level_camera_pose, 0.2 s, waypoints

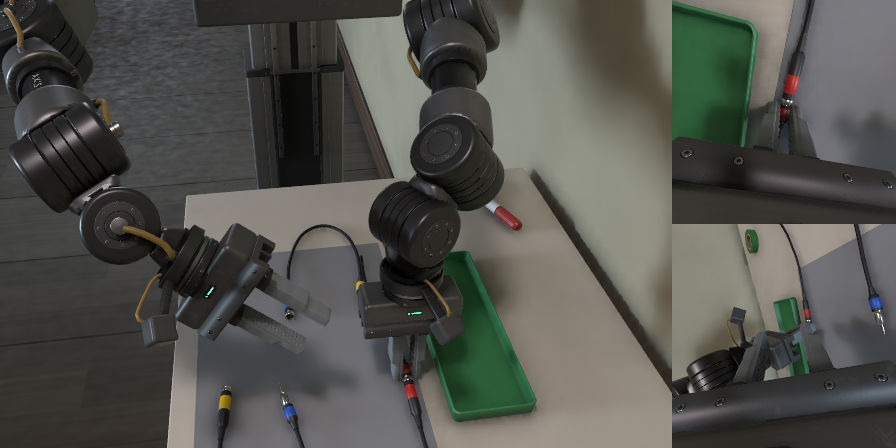R -32 491 433, 83 54 -13, -56 83 -7, 38. L 84 621 483, 2 99 -12, -99 0 -13, 11. Camera 634, 0 63 77, 100 0 0
R492623358583554487444583493038 L521655371502599488401500487011

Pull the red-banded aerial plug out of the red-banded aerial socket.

L521649370495599486401493488000
